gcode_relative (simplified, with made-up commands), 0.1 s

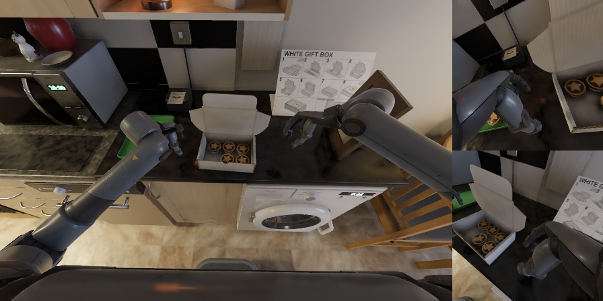R 510 -218 164, -18 39 -90, 98 19 -11, 36, tips 17 21 124, 26 73 124, 6 73 125, -13 41 66. L 536 188 95, 1 -23 -97, -97 -22 4, 46, tips 17 -4 123, 27 -89 125, 6 -44 74, -13 -40 66. Base. Head 1 52. Camera 125 1 589, 61 1 -79, 1 -100 0

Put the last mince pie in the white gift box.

T1 G91 G1 X0.0 Y0.0 Z0.0 A0.0 B0.0 C0.0 S35.7
T2 G91 G1 X1.5 Y11.6 Z-1.6 A0.3 B0.2 C4.2 S46.3
